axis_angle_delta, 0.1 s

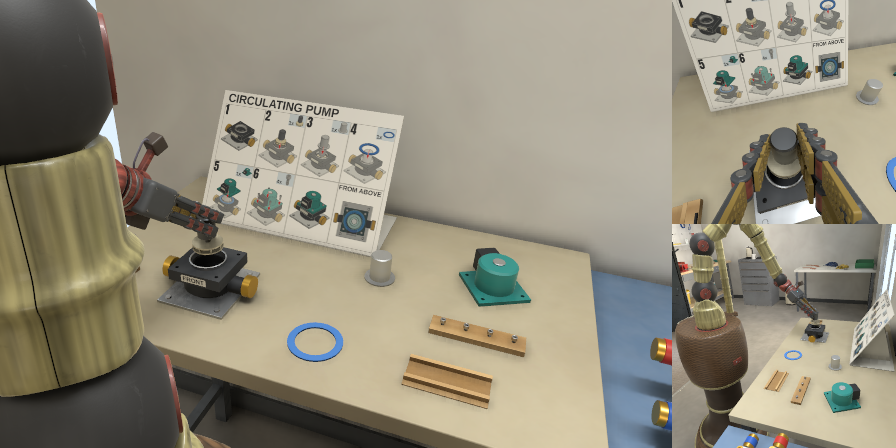R 469 391 154, 78 5 -62, 7 -100 0, 33. Base. Camera -78 -267 618, 72 49 -49, 58 -81 4

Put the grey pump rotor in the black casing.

position: 0.0 0.1 -0.4; rotation: 0.08 0.20 0.98 0.2; gripper: 0.1
base: 0.0 0.0 0.0
